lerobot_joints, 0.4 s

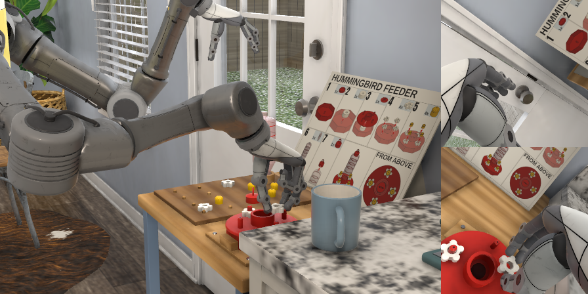R joints 28 68 -33 112 54 -59 29, 637 -383 89, 0 1 -100, 96 29 1, 25, tips 15 28 134, 25 70 135, 7 69 135, -11 46 60. L joints 54 1 -1 105 -16 -111 -2, 698 212 312, 18 26 -95, -98 3 -18, 104, tips 9 10 133, 25 -112 135, 6 -113 135, -11 -113 131. Torso joints 724. Base. Camera 273 -1521 508, 21 95 -25, 98 -22 -1
{"right_j1.pos": 27.6, "right_j2.pos": 67.5, "right_j3.pos": -32.6, "right_j4.pos": 112.3, "right_j5.pos": 54.4, "right_j6.pos": -58.6, "right_j7.pos": 28.6, "right_grip.pos": 24, "right_thumb_x.pos": 14.9, "right_thumb_y.pos": 28.4, "right_thumb_z.pos": 134.2, "right_index_x.pos": 25.2, "right_index_y.pos": 70.4, "right_index_z.pos": 135.1, "right_middle_x.pos": 6.5, "right_middle_y.pos": 68.5, "right_middle_z.pos": 135.1, "right_ring_x.pos": -11.3, "right_ring_y.pos": 46.3, "right_ring_z.pos": 59.9, "left_j1.pos": 54.2, "left_j2.pos": 1.4, "left_j3.pos": -0.6, "left_j4.pos": 105.2, "left_j5.pos": -16.3, "left_j6.pos": -111.2, "left_j7.pos": -1.5, "left_grip.pos": 100, "left_thumb_x.pos": 8.8, "left_thumb_y.pos": 9.9, "left_thumb_z.pos": 133.1, "left_index_x.pos": 24.9, "left_index_y.pos": -112.5, "left_index_z.pos": 134.8, "left_middle_x.pos": 6.5, "left_middle_y.pos": -112.5, "left_middle_z.pos": 135.3, "left_ring_x.pos": -11.4, "left_ring_y.pos": -113.2, "left_ring_z.pos": 131.3, "t1.pos": 724.1, "forward.pos": 0.0, "left.pos": 0.0, "turn_left.pos": 0.0}

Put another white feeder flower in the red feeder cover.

{"right_j1.pos": 25.3, "right_j2.pos": 70.5, "right_j3.pos": -31.1, "right_j4.pos": 112.2, "right_j5.pos": 57.3, "right_j6.pos": -56.7, "right_j7.pos": 26.2, "right_grip.pos": 9, "right_thumb_x.pos": 14.9, "right_thumb_y.pos": 39.6, "right_thumb_z.pos": 132.1, "right_index_x.pos": 24.6, "right_index_y.pos": 65.1, "right_index_z.pos": 134.3, "right_middle_x.pos": 6.0, "right_middle_y.pos": 63.4, "right_middle_z.pos": 133.3, "right_ring_x.pos": -11.2, "right_ring_y.pos": 45.5, "right_ring_z.pos": 60.5, "left_j1.pos": 54.2, "left_j2.pos": 1.4, "left_j3.pos": -0.6, "left_j4.pos": 105.2, "left_j5.pos": -16.2, "left_j6.pos": -111.2, "left_j7.pos": -1.5, "left_grip.pos": 100, "left_thumb_x.pos": 8.8, "left_thumb_y.pos": 9.9, "left_thumb_z.pos": 133.1, "left_index_x.pos": 24.9, "left_index_y.pos": -112.5, "left_index_z.pos": 134.8, "left_middle_x.pos": 6.5, "left_middle_y.pos": -112.5, "left_middle_z.pos": 135.3, "left_ring_x.pos": -11.4, "left_ring_y.pos": -113.2, "left_ring_z.pos": 131.3, "t1.pos": 724.1, "forward.pos": 0.0, "left.pos": 0.0, "turn_left.pos": 0.0}
